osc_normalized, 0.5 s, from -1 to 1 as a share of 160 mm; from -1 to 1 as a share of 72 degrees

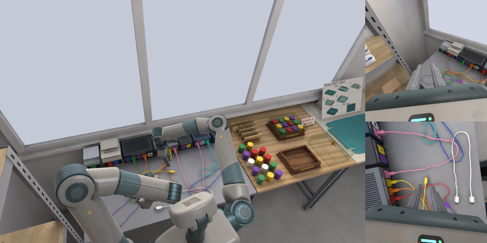R 603 -151 117, -11 -18 -98, -86 50 0, 30. L 366 154 403, 64 51 -57, 62 -79 0, 30. Base. Camera -183 212 1348, 61 -35 -71, -47 -88 3

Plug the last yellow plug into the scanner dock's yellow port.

[-0.045, -0.082, -0.340, -0.002, -0.004, 0.024, 0.58, 0.000, 0.000, 0.000, 0.000, 0.000, 0.000, 0.53, 0.000, 0.000, 0.000]
